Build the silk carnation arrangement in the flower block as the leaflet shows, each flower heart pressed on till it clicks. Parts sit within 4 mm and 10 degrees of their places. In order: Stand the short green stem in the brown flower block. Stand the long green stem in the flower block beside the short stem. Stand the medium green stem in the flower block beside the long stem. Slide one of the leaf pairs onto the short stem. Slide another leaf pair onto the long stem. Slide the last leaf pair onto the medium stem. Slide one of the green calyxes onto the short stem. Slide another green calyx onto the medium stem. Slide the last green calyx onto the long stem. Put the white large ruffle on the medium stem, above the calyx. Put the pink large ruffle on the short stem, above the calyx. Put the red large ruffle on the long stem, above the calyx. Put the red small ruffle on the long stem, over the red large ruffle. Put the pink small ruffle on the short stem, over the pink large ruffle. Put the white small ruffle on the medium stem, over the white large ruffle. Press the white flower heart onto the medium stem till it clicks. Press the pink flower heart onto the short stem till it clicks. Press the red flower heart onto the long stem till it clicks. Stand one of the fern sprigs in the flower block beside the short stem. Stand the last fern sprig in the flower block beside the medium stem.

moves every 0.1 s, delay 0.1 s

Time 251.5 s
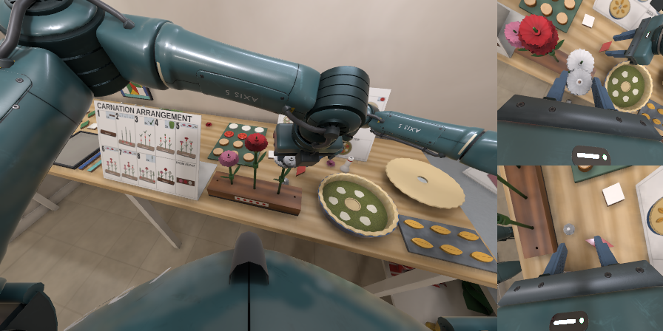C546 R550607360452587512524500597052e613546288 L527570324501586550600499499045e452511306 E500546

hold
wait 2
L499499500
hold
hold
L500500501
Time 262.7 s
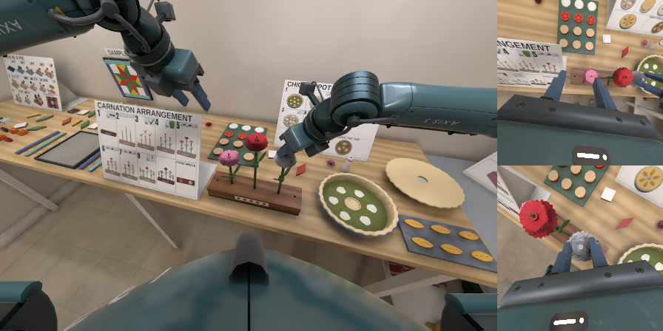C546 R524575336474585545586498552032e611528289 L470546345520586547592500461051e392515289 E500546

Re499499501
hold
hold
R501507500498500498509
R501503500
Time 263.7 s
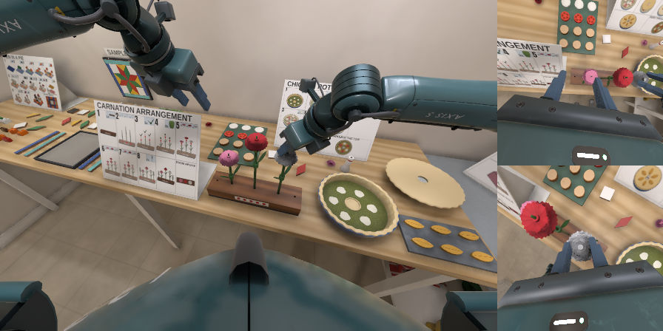C546 R524574335476586544586498551033e611526289 L470546345520586547592500461051e392515288 E500546

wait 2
R500503500
R501506500500500500518
R501505500
R500502500
hold
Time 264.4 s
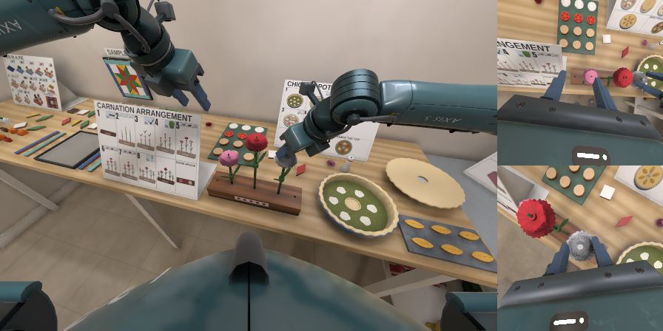C546 R524575335476586544586498551047e611527289 L470546345520586547592500461051e392515288 E500546

R500498499
R503488495
R508478492500502500500
R517481499500507500500
R524490510500513500500
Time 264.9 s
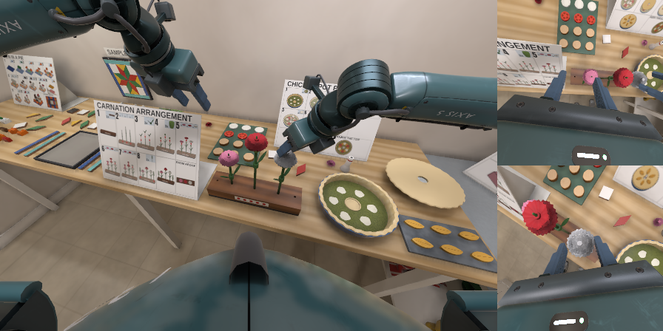C546 R526570333476586544587498550051e612525287 L470546345520586547592500461051e392515288 E500546

R527499519500517500500
R526503523500518500500
R526505523500518500500
R526505523500518500500e500500500
R525506522500518500500e497497502
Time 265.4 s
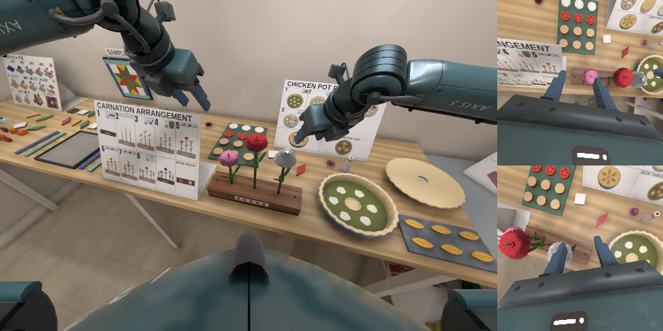C546 R540569343490586550597499522051e615526284 L470546345520586547592500461051e392515288 E500546

R524508521500518499500e498500503
R524510521500518499500
R523512520500518500500
R522514518500518500500
R521516517501518500500
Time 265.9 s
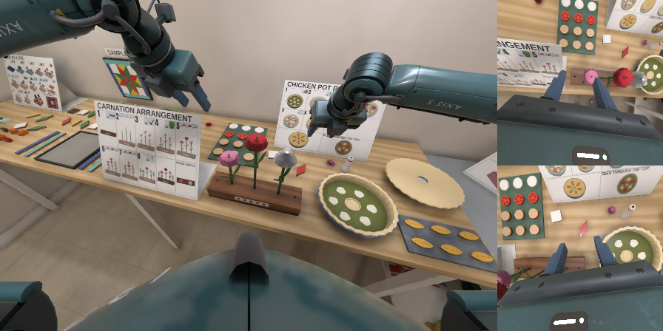C546 R553574354507586550599499488051e614527286 L470547345520586547592500461051e392515288 E500546

R520518516501518500500
R519520515500517500500
R518523515500517500500
R517524514500518500500
R516525513500518500500
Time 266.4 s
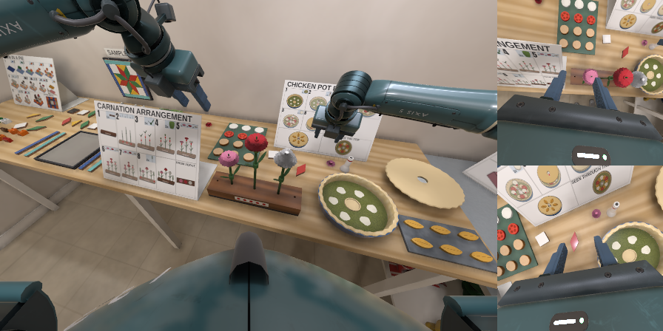C546 R564585363523586545590499456051e610531290 L470547345520586547592500461051e392515288 E500546

R516526512500518499500
R516526512500518499500e487508511
R517525512501518500500
R517525512501518500500
R516526512500517500500
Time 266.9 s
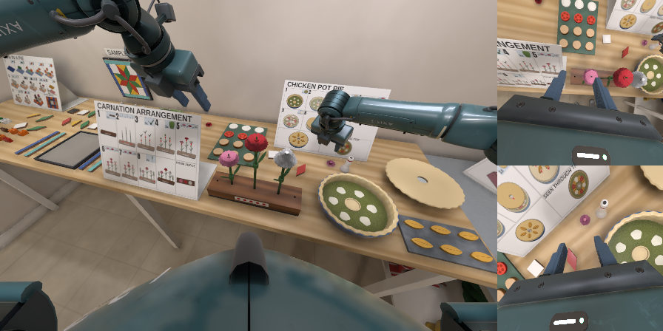C546 R573599370538586535569499428051e604537296 L470547345520586547592500461051e392515288 E500546

R515526512500517500500
R515526512500518500500
R515525512500517500500
R514524511501516500500
R511519508501513500500
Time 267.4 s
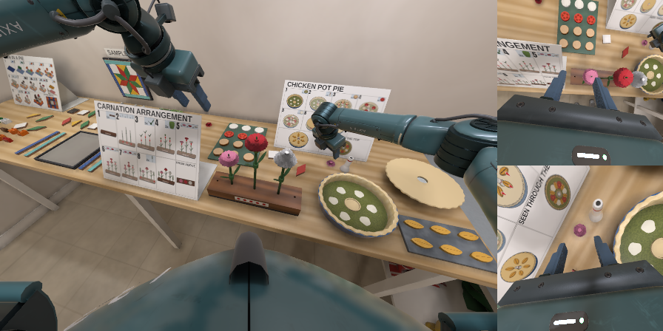C546 R582613377547586520541499409051e593546303 L470547345520586547592500461051e392515288 E500546

R508513506500509500500
R504506503
hold
hold
R505510501
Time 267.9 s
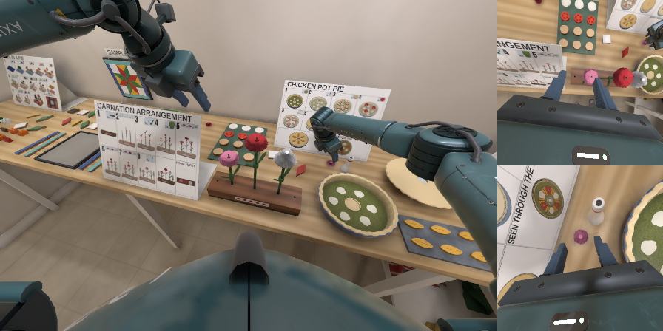C546 R585619379549586513528499404051e587550305 L470547345520586547592500461051e392515288 E500546

R509519502
R509521502
R508518502
R507516502
R507513502
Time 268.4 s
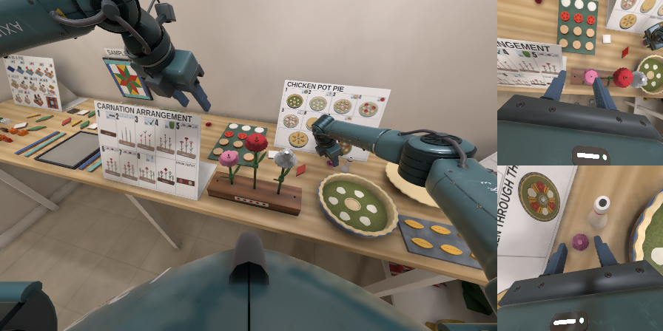C546 R589628380549586513528499404051e584555305 L470547345520586547592500461051e392515288 E500546

R504507501
hold
R500500500
R500500500500501500471
hold
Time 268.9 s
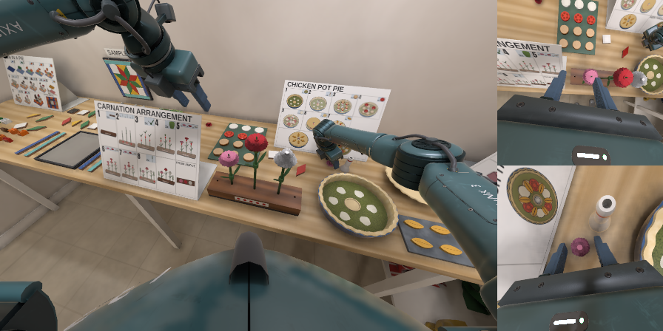C546 R591631381549586513528499404051e583557305 L470547345520586547592500461051e392515288 E500546

hold
hold
hold
hold
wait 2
R500489500500499500500
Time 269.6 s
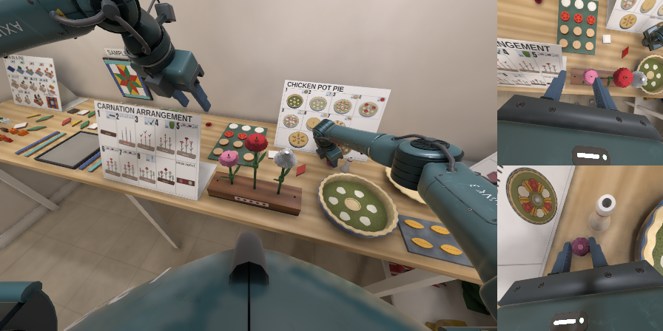C546 R591631381549586513527499404032e583557305 L470547345520586547592500461051e392515288 E500546

R498477500500498500500
R491466501500494500500
R483459500500489500500
R478455500500485500500
R476455500500483500500
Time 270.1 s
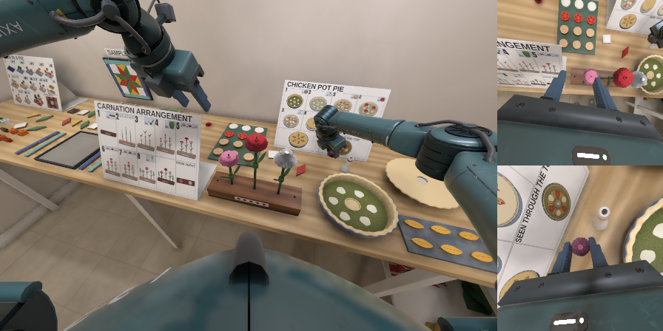C546 R586615381547586520539500408032e590549304 L470547345520586547592500461051e392515288 E500546

R475455500500483500500
R474455500499482500500
R474455500499482500500e504475498
R474455500500483500500e503475497
R474456500500483500500
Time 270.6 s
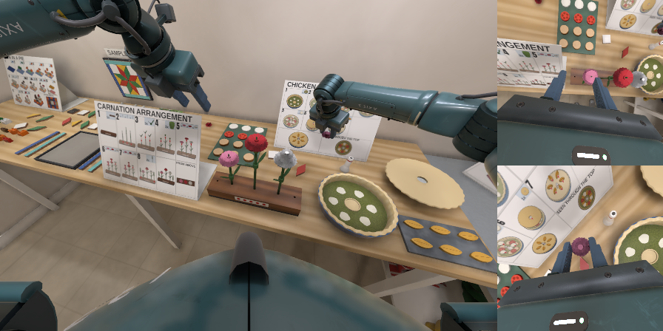C546 R572590381539586534567499426032e596536301 L470547345520586547592500461051e392515288 E500546

R474456500500482500500
R474456500500482500500
R476459500500484500500
R480467500500487500500
R486477500500491500500
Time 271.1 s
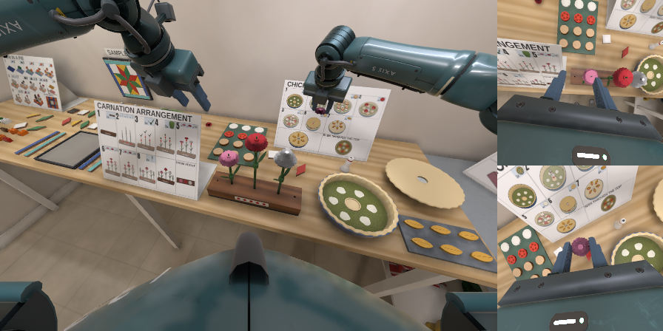C546 R558566381526586544587499451032e595525300 L470546345520586547592500461051e392515288 E500546

R494489500500495500500
R498497500
hold
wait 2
B500503497
B500505494
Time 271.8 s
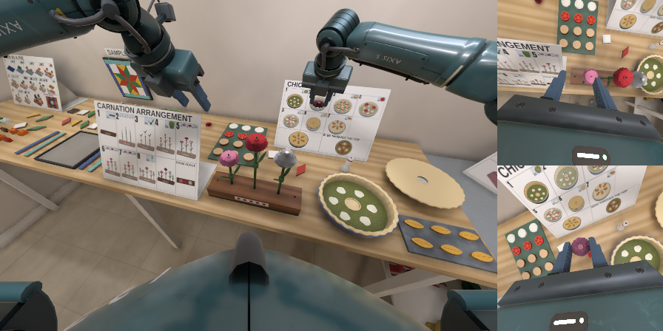C546 R555562380523586546590498457032e595522300 L470547345520586547592500461051e392515288 E500546

B501508492
B501510490
B501513486
B501516483
B501518481
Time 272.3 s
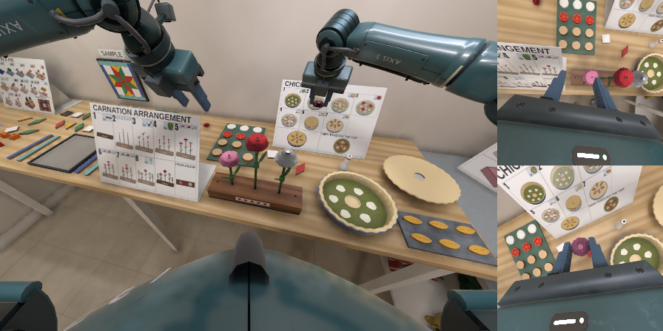C546 R555562380523586546590498457032e595522300 L470547345520586547592500461051e392515288 E500546

B501520479
B501522477
B501525474
B502527472
B502528470
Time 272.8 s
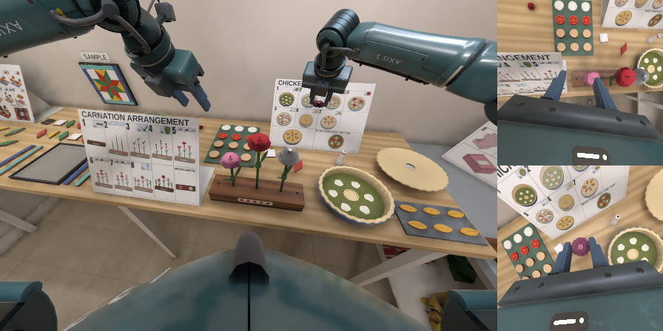C546 R555562380523586546590499457032e595522300 L470546345520586547592500461051e392515288 E500546

B502530468
B502532466
B503534464
B503535463
B503536462
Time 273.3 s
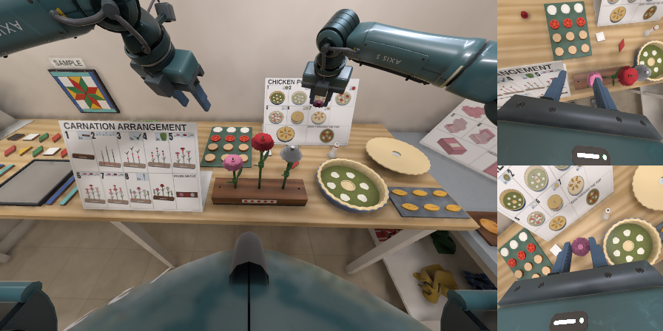C546 R555562380523586546590499457032e595522300 L470546345520586547592500461051e392515289 E500546

B503536461
B503537460
B503539459
B503539459
B503539458
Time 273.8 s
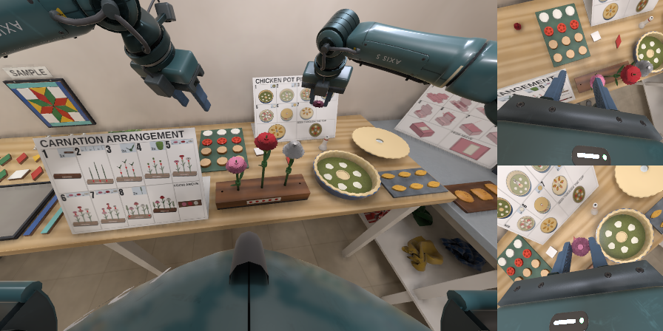C546 R555562380523586546590499457032e595522300 L470546345520586547592500461051e392515288 E500546

B503539458
B503540458
B503539459
B503539459
B503538460
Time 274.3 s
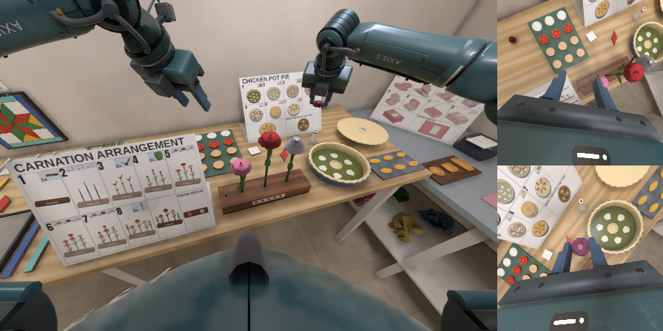C546 R555562380523586546590498457032e595522300 L470547345520586547592500461051e392515288 E500546

B503537460
B503536461
B503536463
B502534464
B502533465
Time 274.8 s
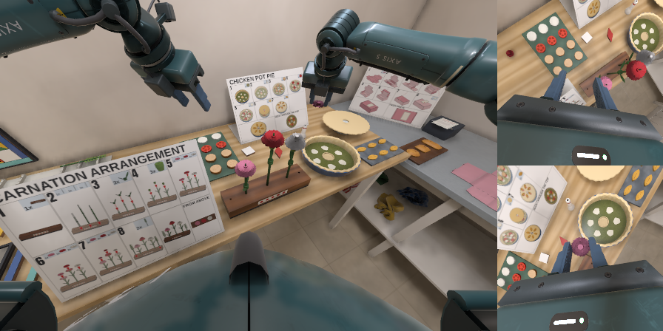C546 R555562380523586546590499457032e595522300 L470546345520586547592500461051e392515288 E500546

B502531467
B502529469
B502528471
B502526473
B502524475
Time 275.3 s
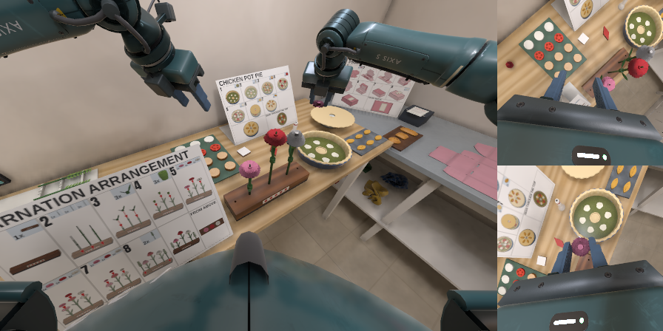C546 R555562380523586546590498457032e595522300 L470547345520586547592500461051e392515288 E500546

B501521477
B501519480
B501517482
B501514485
B500512487
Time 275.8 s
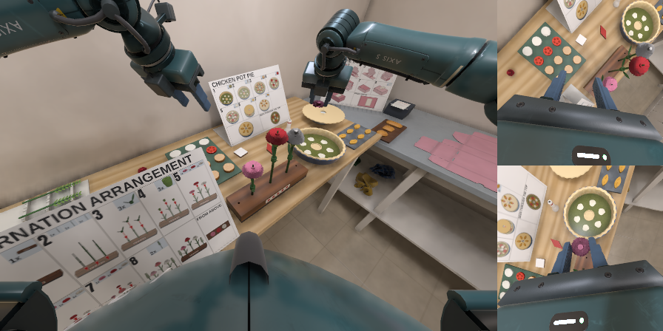C546 R555562380523586546590498457032e595522300 L470546345520586547592500461051e392515288 E500546

R501500500 B500509490
B500507493
B501504496
hold
hold
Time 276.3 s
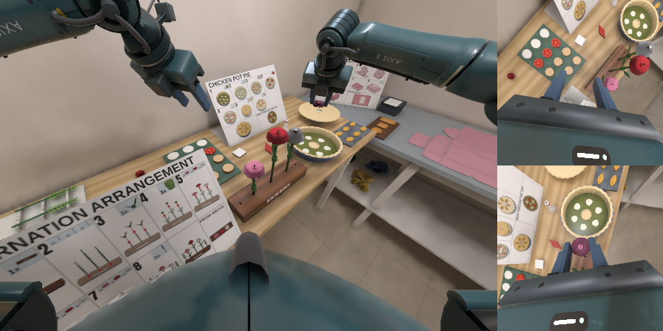C546 R556562380523586546590498457032e595522300 L470546345520586547592500461051e392515288 E500546

hold
hold
hold
hold
hold
L492507501500499500500
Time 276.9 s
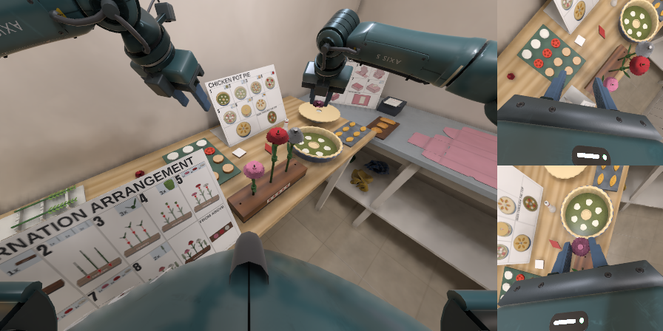C546 R556562380523586546590498457032e595522300 L470547345520586547592500461051e392515288 E500546

L483515503500498500500
L473523505500497500500
L466529506500497500500
L462533505500496500500
L461533506500496500500
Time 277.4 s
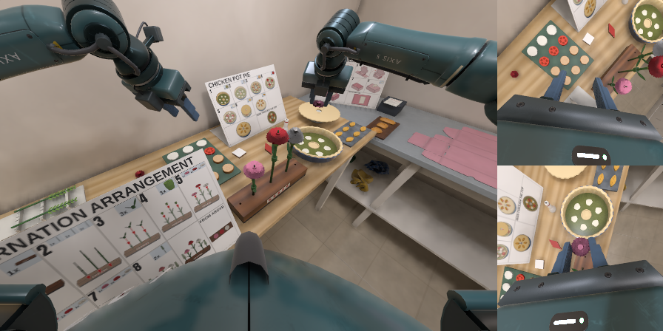C546 R555562380523586546590498457032e595522300 L459556347518586548594500465051e385521283 E500546

L462533506500496500500
L462533506500496500500
L461533506500496500500
L461533506500496500500e488510480
L461533506500496500500
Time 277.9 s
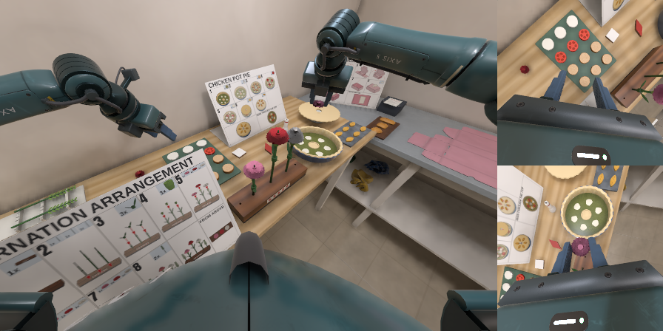C546 R556562380523586546590498457032e595522300 L438574351515586549596500472051e375532272 E500546

L462532507500496500500
L462534506500496500500
L461533506500496501500
L461533506500496501500
L461533506500496500500
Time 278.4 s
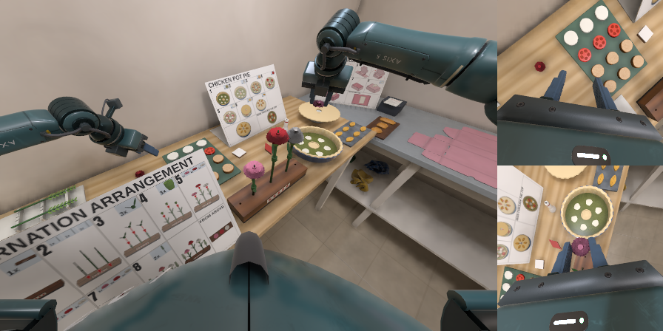C546 R556562380523586546590498457032e595522300 L416593355511586550598500479051e371537264 E500546

L461533506500496500500
L462532506500495500500
L463532506501495500500
L465530506501496500500
L472524504500497500500
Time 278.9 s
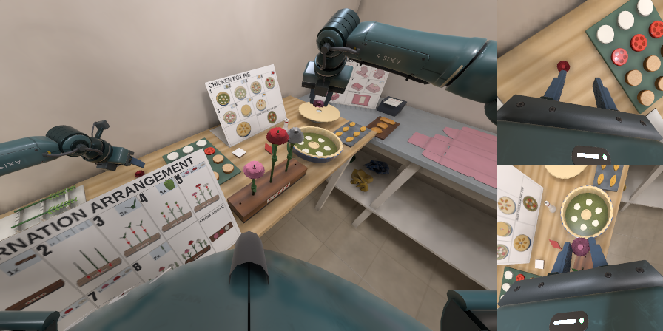C546 R555562380523586546590498457032e595522300 L395611359507586550599500487051e370542262 E500546

L480516503
L490508502e501498503
hold
hold
hold
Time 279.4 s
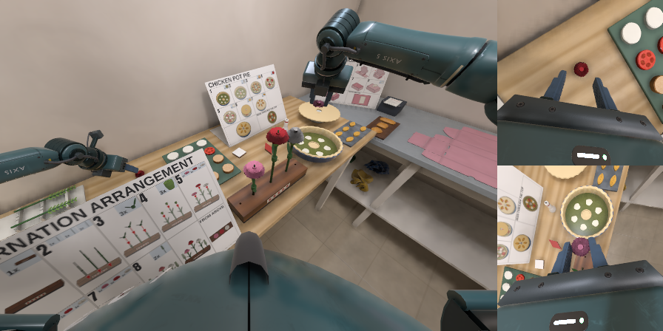C546 R556562380523586546590498457032e595522300 L386618360506586551599499490051e371543263 E500546

hold
hold
L501507504
L503513508
L503517510
L503516510
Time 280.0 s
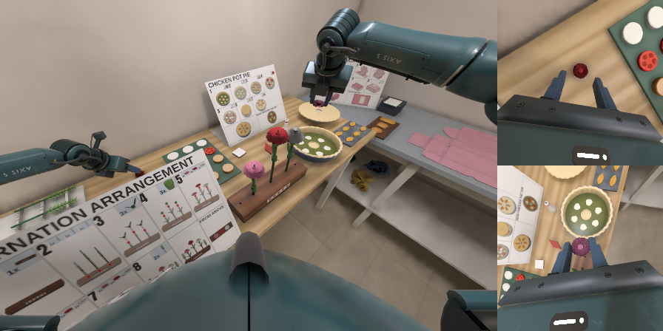C546 R555562380523586546590498457032e595522300 L387621362506586551599500490051e372544266 E500546

L502514508
L501512507
L501511506
L501510506
hold
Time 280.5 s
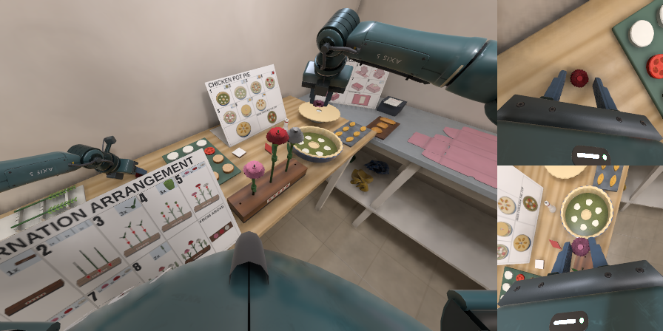C546 R555562380523586546590498457032e595522300 L388629366506586550599499490051e375548272 E500546

hold
L500500500
L500500500500500500471
hold
hold
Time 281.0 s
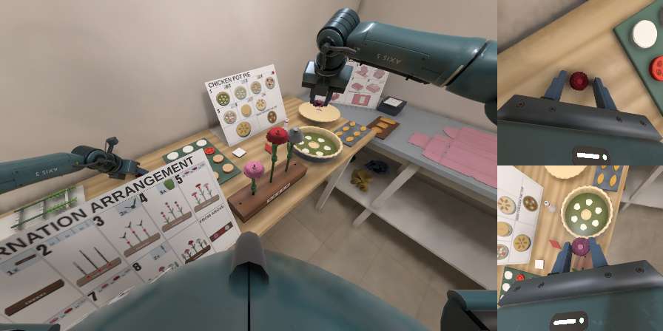C546 R555562380523586546590498457032e595522300 L388630367506586551599499490046e376548273 E500546

hold
hold
hold
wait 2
R493496492500497500500 L501491500
R485492484500494500500 L504480500
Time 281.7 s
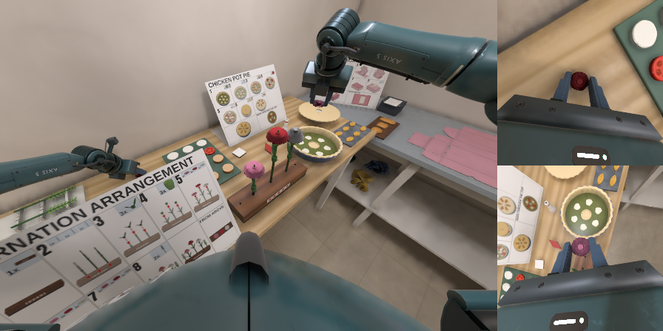C546 R555562380523586546590498457032e595522300 L388630367506586551599499490032e376548273 E500546

R477488474500491500500 L515473499500502500500
R471486468500488500500 L527471499500504500500
R467486464500486500500 L537473499500505500500
R466488462499486500500 L542475498500506500500
R465490462499486500500 L544477498500507500500
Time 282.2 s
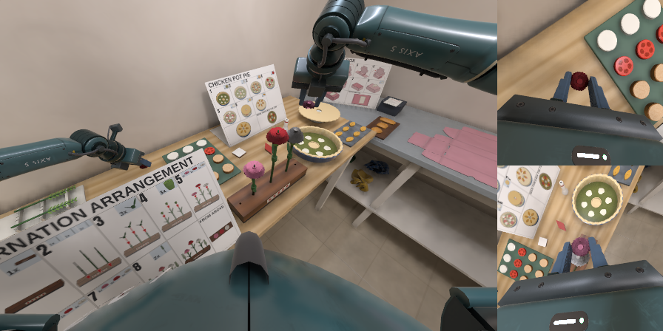C546 R540555364513585550597498477032e598519297 L401616366508586550599500484032e374544271 E500546

R465492462499486500500 L544477498500507500500e505492510
R465496461499486500500 L545477498500506500500e506491511
R464500461499485500500 L544477497500506500500e507491513
R465508462500484500500 L544477498500507500500
R467517464500484500500 L544477498499507500500
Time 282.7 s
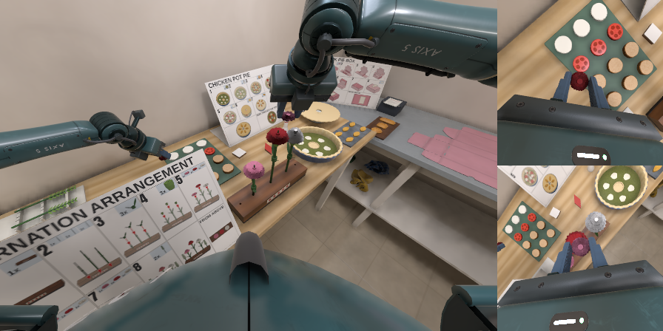C546 R521553343500586551600498505032e596516298 L425603365514586549596500472032e376539275 E500546

R472528470499484501500e495509506 L543478498499506500500
R477538476499483501500e496515506 L540480498500506500500
R483544482499484500500e500521506 L532484498500505499500
R488545487500486500500e501524505 L522488499500503499500
R492536492500490500500e503519503 L510494500
